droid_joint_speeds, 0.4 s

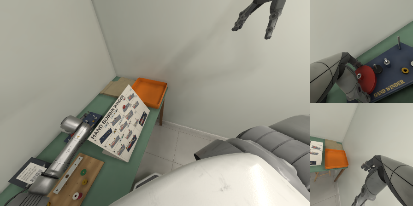R joints -28 91 75 112 101 -98 20, 384 -584 615, 0 0 -100, 100 0 0, 104, tips 9 -10 133, 25 112 135, 7 113 135, -11 113 131. L joints 26 28 -38 85 0 -86 88, 663 313 37, 2 0 -100, -66 -75 -2, 88, tips 10 0 134, 26 -105 137, 7 -104 135, -11 -47 60. Torso joints 840. Base. Camera 124 -37 736, 59 -29 -76, -45 -90 0

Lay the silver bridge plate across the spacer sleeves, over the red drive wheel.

[0.00, 0.00, 0.00, 0.00, 0.00, 0.00, 0.00, 0.00, 0.000, 0.000, 0.000, 0.000, 0.000, 0.000, 0.000, 0.000, 0.000, 0.000, 0.000, 0.000, 0.03, 0.03, 0.04, 0.13, 0.03, -0.14, -0.03, 0.03, -0.003, 0.018, 0.000, 0.000, -0.016, -0.004, 0.000, -0.014, 0.000, 0.000, 0.007, 0.020, 0.001, 0.000, 0.000, 0.000]
